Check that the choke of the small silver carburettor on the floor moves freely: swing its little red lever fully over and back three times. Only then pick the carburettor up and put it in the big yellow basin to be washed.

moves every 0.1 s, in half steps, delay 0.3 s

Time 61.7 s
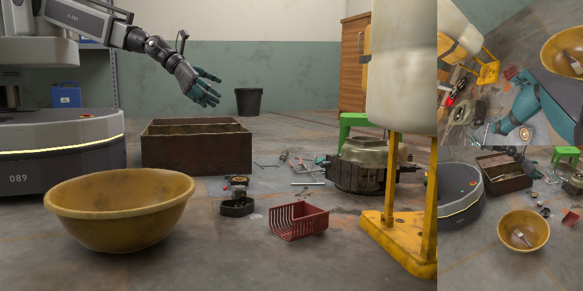C511 R500508514588544518498541409093t515490622i521603619m504605623r487605619l472601598e434468541

hold
Rm500499500
Ri498500500m500485501r500493502l500498501
Ri496500500m500461494r500464501l501481507
Ri495500500m501442477r501442485l504457503
Rm502448465r503438464l509439482
Rm502469470r504460461l509450468
Ri499500500m501488483r503482471l507473470
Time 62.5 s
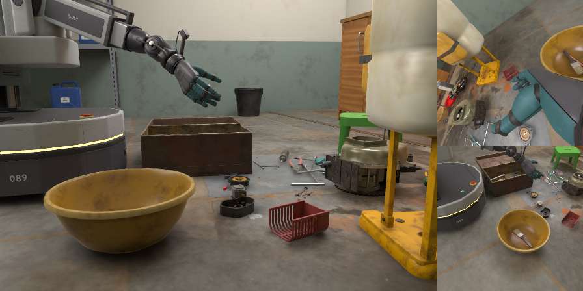C511 R500508514588544518498541409081t515490622i518603619m504568618r487572621l473583605e434468541

Rm501496493r501495487l503492483
Rr500498494
R502502499495496504500t500504500i500497501l501499497
R504504501489490510500t500508500i500494502r500500498
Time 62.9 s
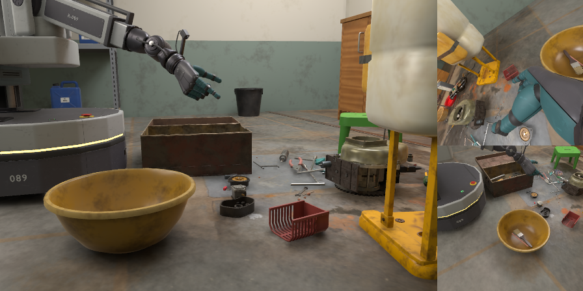C511 R500508514588544518498541409065t515490622i516603619m506537588r491532581l481533574e434468541

R504506501483482519500t500510500i499491503
R506508500478474523500t500511500i499490503
R506510500475470524500t500511500i499489502
R507512502476468523500t500511500i500489502
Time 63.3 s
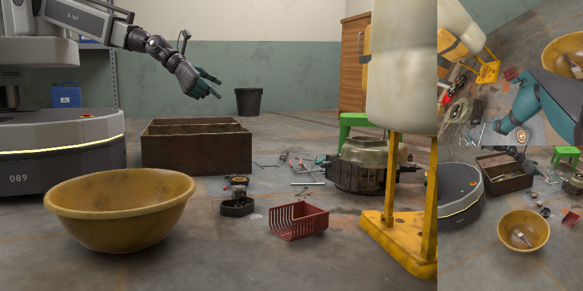C511 R500509514583552521503534406055t515497622i516598620m506536587r491531578l481532571e435468540

R505512502478468521500t500510500i500489501
R505512502479466518500t500508500i500490501
R506512504481466517500t500506500i500494500
R508512504480464516500t500504500i500496500
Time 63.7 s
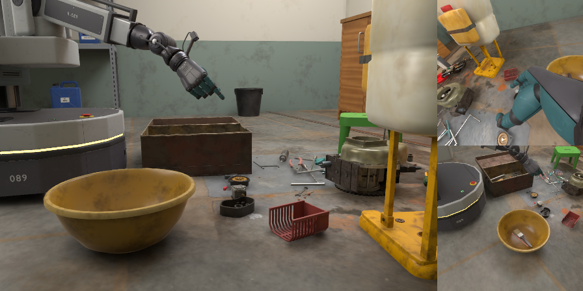C511 R501512515566569528521519404036t515510622i515584623m506536587r491531578l481532571e438466537

R506512504481464513500t500505500i500499500
R505512502483464511500t500506500i500497500
R504512501483464511500t500500499i500494500
R504512501482464509500t501513496i502479497m500499497r500499496l501500497
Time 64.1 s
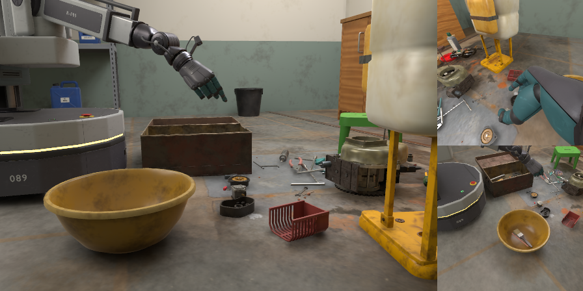C511 R502515516549581532544509411025t515517622i515578623m507536587r491531578l481532571e441466534

R505512502483464506500t500498500i500501500m500501500r500500499l501500500
R505514502482462504500t500500501i500504500m500500501
R504514501482462504500m500501502r500500502
R504512499482462502500r500500501
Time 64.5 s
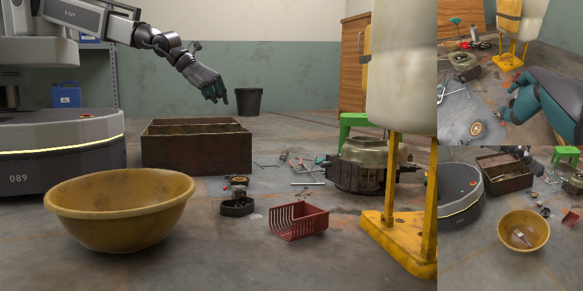C511 R502518516535588533566501425011t516525620i516565622m507536585r491531576l482532569e443467530

R504512499482460502500t500501500
R504514501481460500500
R504516501480458499500
R503516501480458499500
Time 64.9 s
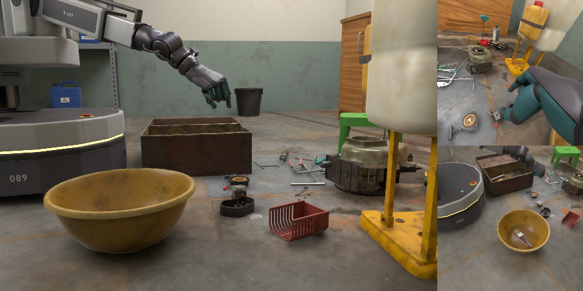C511 R503521516524593529585494448020t515520622i516574623m507537587r491531578l482532570e445469525

R501516502480456497500
R501518502479454495500
R501518502481454494500
R501518502481452494500
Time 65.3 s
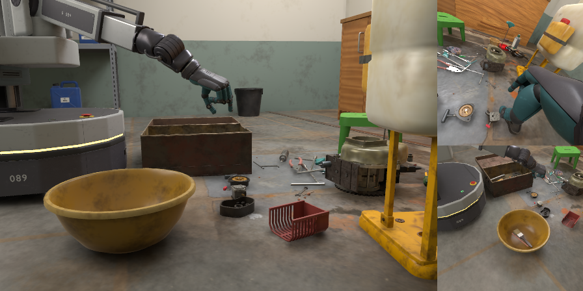C511 R503524516517596521597487479019t515521622i516574623m507537587r491531578l482532570e447472520

R499518503480452492500
R499518503481452490500
R499518504481454488500
R499518504480454486500
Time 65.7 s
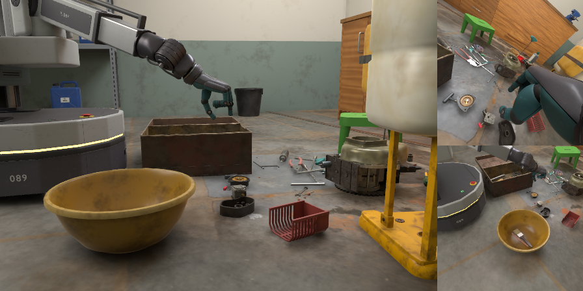C511 R503528516517598513597481517019t515521622i516574623m507537587r491531578l482532570e449476514

R497516503482454485500
R498516501482454485500
R498518501481454483500
R496518501483454483500
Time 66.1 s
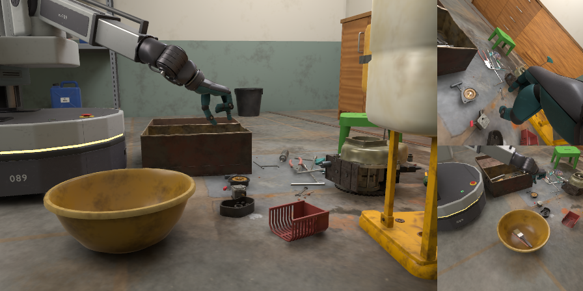C511 R503532517524597505582477552019t515521622i516574623m507537587r491531578l482532570e451480510

R496518501483454483500
R498518501483458483500
R498514501486464486500
R497510499490472489500
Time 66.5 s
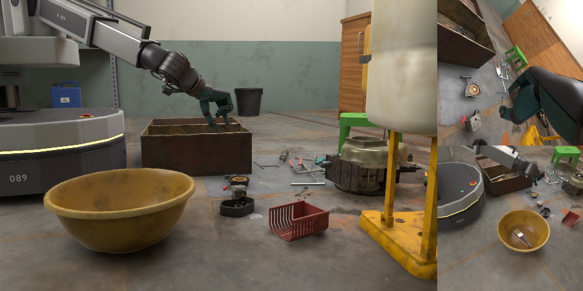C511 R502535517536593503555477580019t515521622i516574623m507537587r491531578l482532570e453485505

R499508498495482493500
R500504500
hold
hold
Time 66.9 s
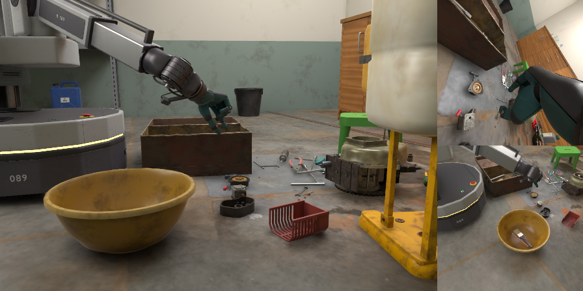C511 R502538517544590504535479591019t515521622i516574623m507537587r491531578l482532570e455488502

hold
R500504500
R500514500e501514502
R502528499e503528501
R503540501e502540499
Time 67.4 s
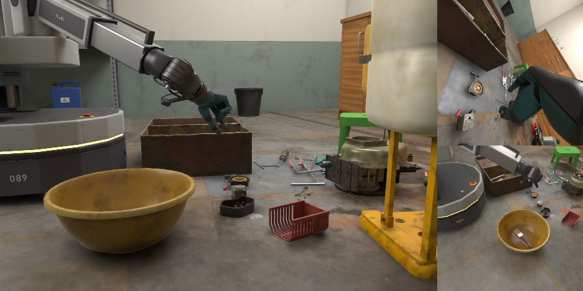C511 R502538517543590505534479591019t515521622i516574623m507537587r491531578l482532570e455488501

R501550502e500550500
R500556500e500554500
R500546500e500546500
R500542500e500542500
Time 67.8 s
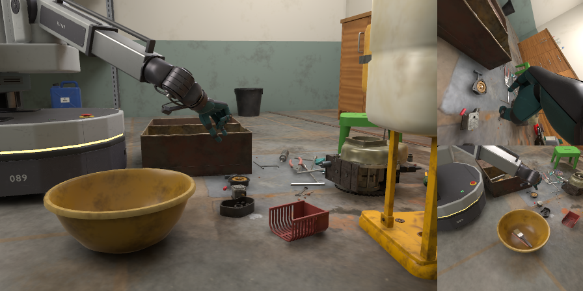C511 R502547517543590505534479591019t515521622i516574623m507537587r491531578l482532570e456496502

R500544500e501544502
R500542500e500542500
R500544500e501544502
R500544500e500544500
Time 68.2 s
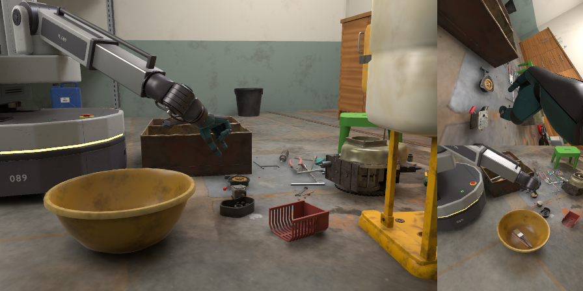C511 R502557517543590505534479591019t515521622i516574623m507537587r491531578l482532570e456507501

R500542500e500542500
R500538500e500538500
R500528500e500530500
R500514500
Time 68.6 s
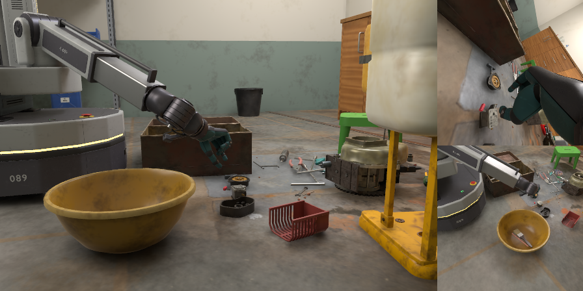C511 R502566517543590505534479591019t515521622i516574623m507537587r491531578l482532570e456516501

hold
hold
hold
hold
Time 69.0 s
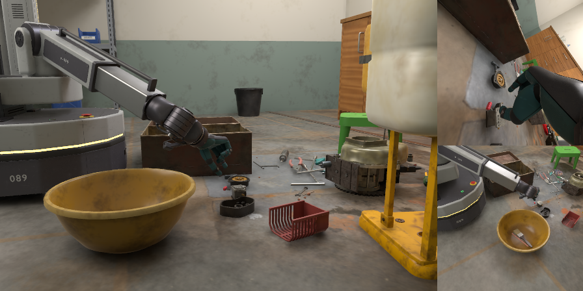C511 R502570517543590505534479591019t515521622i516574623m507537587r491531578l482532570e455520502

R501514497
R501528496501498504500
R502538493504498505500
R504546492506498506500
R505546496506498506500
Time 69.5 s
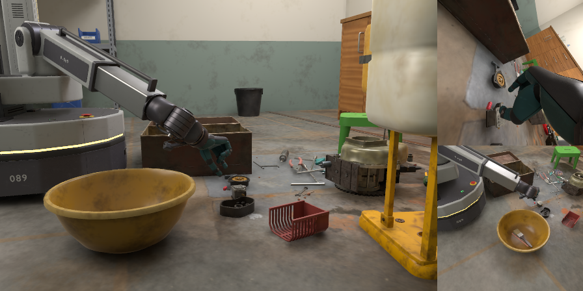C511 R502572517543590505534479591019t515521622i516574623m507537587r491531578l482532570e456522501

R506540498
R504530501501500502500
R504520501
R503510501
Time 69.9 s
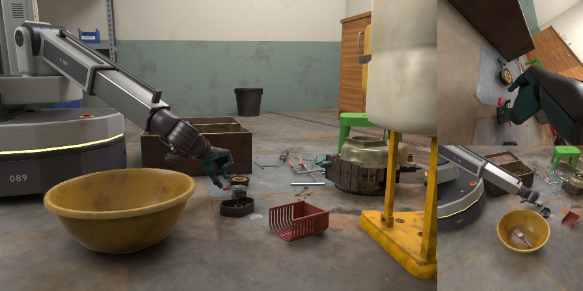C511 R503581516539592509534476591019t515521622i516574623m507537587r491531578l482532570e459531498

hold
R500500500
hold
Rt500502500
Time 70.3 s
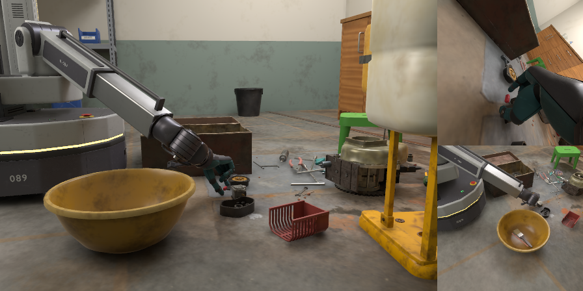C511 R504585516539592509534476591019t515521622i516574623m507537587r491531578l482532570e460534498

Rt500505500i500496500
hold
Rt500505500
R501502502t500504500i500496500
Rt500504500
Rt500504500i500496500
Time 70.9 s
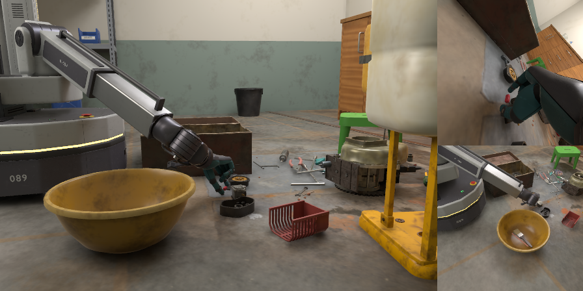C511 R504585516539592509534476591013t515525622i516571623m507537587r491531578l482532570e460533498

Rt500504500i500495500
Rt500504500i500495499
Rt499504500i500495499
Rt500503499r500500499
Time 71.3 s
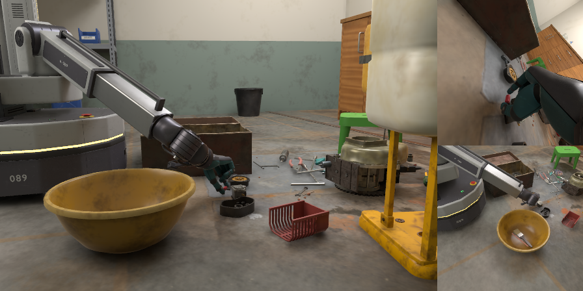C511 R504585516539592509534476591007t515530622i516567623m507537587r491531578l482532570e460534498

Rt500509497i501491499m500499497r500499497l501500498
Rt501514494i502486497m500498496r500499496l502499496
Rt501515494i502485496m500498496r500499496
Rt502515494i503484496m500498496r500499496l502500496
Rt502515495m500498496r500499496l502499496
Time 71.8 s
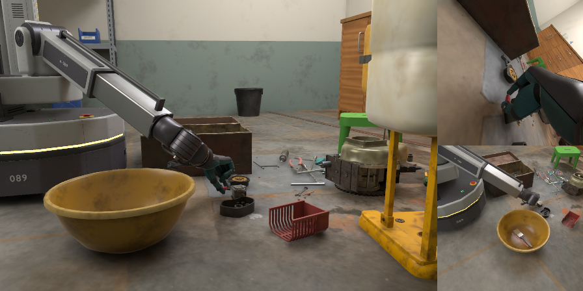C511 R504585516539592509534476591003t515532622i515564622m507536585r492531576l482532569e460534498

Ri502485496m500498496r500499496l501499496
Rm500499496r500499496l501499496
Rm500499496r500499496l501500497
Rm500499496r500499496l501500497
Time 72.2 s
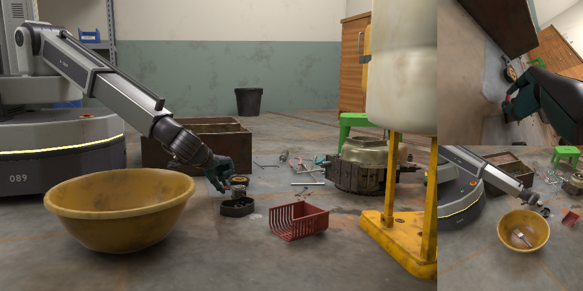C511 R504585516539592509534476591001t515532622i516563622m507533580r492529572l484530563e460534498

Rm500499496r500499496
Rm500499496r500499496l500500498
hold
Rm500500497r500500497l500501499
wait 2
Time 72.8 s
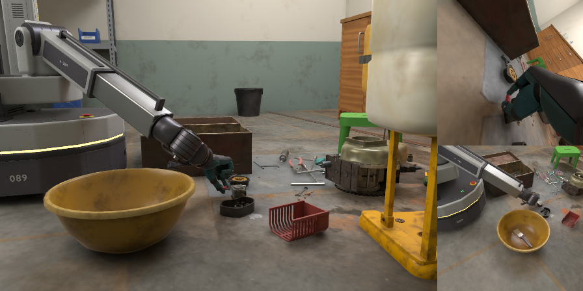C511 R504585516539592509534476591000t515532622i516563622m507532572r492528566l483530557e460534498

R500500500493500505500m500501498r500501498
R501500502486498507500
R501500504478496510500
R501500504472494512500
R498500505467490514500
R496500506463488515500
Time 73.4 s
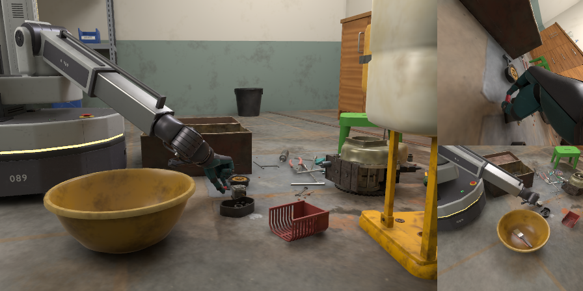C511 R504585516535593503534484593001t515532622i516563622m507533570r492529565l483531557e462530501

R496500506463486515500
R496500506462482513500
R493502505462480512500
R493502505462480512500
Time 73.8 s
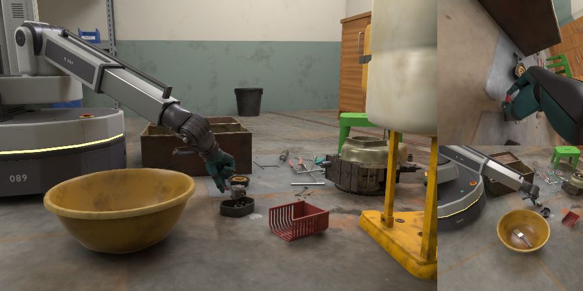C511 R503586516526595481527512596001t515532622i516563622m507533570r492529565l483531557e467523511

R493502505463480509500
R493502505462478507500
R491504505462478505500
R491504503461480503500
